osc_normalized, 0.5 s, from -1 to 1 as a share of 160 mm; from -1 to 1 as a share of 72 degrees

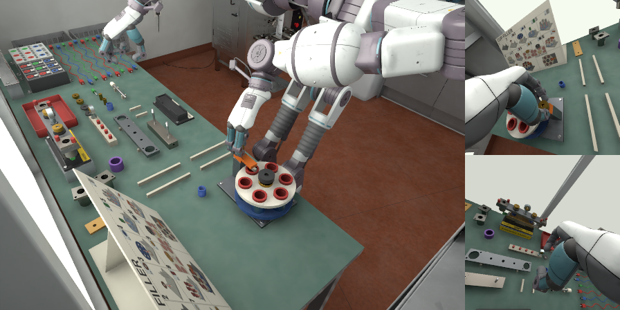R 682 -220 244, 0 0 -100, 97 -26 0, 26, tips 24 26 134, 25 90 136, 9 54 93. L 562 242 135, 0 1 -100, -88 -48 0, 18, tips 22 -37 153, 34 -76 155, 9 -75 155. Base. Camera 1019 753 710, -48 -57 -67, -78 62 3

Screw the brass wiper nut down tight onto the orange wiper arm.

[0.000, 0.000, 0.000, 0.000, 0.000, 0.000, 0.56, 0.000, 0.000, 0.000, 0.000, 0.000, 0.000, 0.000, 0.000, 0.000, 0.002, 0.000, -0.010, 0.002, -0.003, -0.114, 0.95, 0.000, 0.000, 0.000, 0.000, 0.000, 0.000, 0.000, 0.000, 0.000, 0.000, 0.000, 0.000]
